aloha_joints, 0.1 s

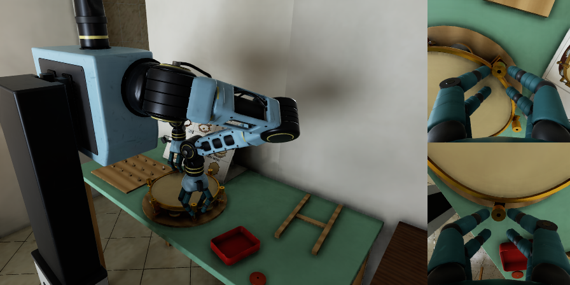R joints 73 27 -120 116 -123 66 -57, 287 -67 79, 0 0 -100, 92 -39 0, 25, tips 18 -21 131, 19 20 131, -19 20 131, -19 -21 131. L joints 56 43 -87 93 -116 71 67, 446 191 81, 0 -1 -100, 97 25 0, 24, tips 19 20 131, 19 -20 131, -19 -20 131, -19 20 131. Torso joints 861. Base. Camera -268 -658 651, 68 62 -38, 67 -74 0
[0.983, 0.758, -1.515, 1.621, -2.023, 1.247, 1.173, 0.22, 0.019, 0.020, 0.131, 0.019, -0.020, 0.131, -0.019, -0.020, 0.131, -0.019, 0.020, 0.131, 1.270, 0.464, -2.089, 2.017, -2.145, 1.144, -0.987, 0.22, 0.018, -0.021, 0.131, 0.019, 0.020, 0.131, -0.019, 0.020, 0.131, -0.019, -0.021, 0.131, 0.861, 0.000, 0.000, 0.000]

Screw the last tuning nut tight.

[0.930, 0.748, -1.430, 1.578, -2.046, 1.272, 1.814, 0.22, 0.019, 0.020, 0.131, 0.019, -0.020, 0.131, -0.019, -0.020, 0.131, -0.019, 0.020, 0.131, 1.395, 0.399, -2.197, 1.986, -2.061, 1.035, -1.635, 0.22, 0.018, -0.021, 0.131, 0.019, 0.020, 0.131, -0.019, 0.020, 0.131, -0.019, -0.020, 0.131, 0.862, 0.000, 0.000, 0.000]
